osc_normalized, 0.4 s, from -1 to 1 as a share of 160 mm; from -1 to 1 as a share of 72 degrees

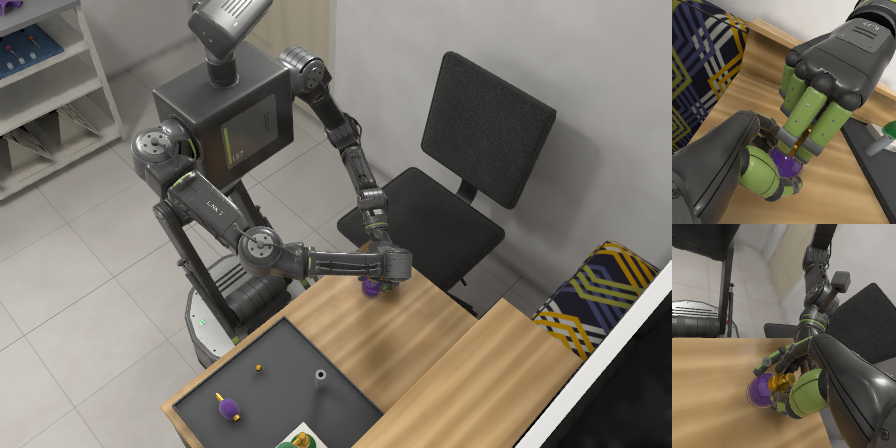R 465 62 89, -4 -2 -100, -75 66 1, 23, tips 14 28 124, 24 65 125, 6 66 125, -10 41 57, -21 41 52. L 465 66 44, 22 -85 -48, -97 -26 1, 48, tips 15 -14 125, 21 -75 125, 4 -78 125, -13 -77 122, -28 -74 109. Base. Camera 945 -609 1332, -42 45 -79, 72 70 2

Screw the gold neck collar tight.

[0.006, -0.010, -0.010, 0.005, -0.007, -0.577, 0.86, -0.002, 0.041, -0.014, -0.004, -0.022, -0.007, 0.001, -0.018, -0.002, 0.000, 0.000, 0.000, -0.003, 0.006, 0.002, -0.001, -0.002, 0.001, 0.000, 0.000, 0.000, 0.31, -0.001, 0.007, 0.000, 0.000, 0.000, 0.000, 0.000, 0.000, 0.000, 0.013, -0.004, 0.004, 0.000, 0.000, 0.000, 0.000, 0.000, 0.000]
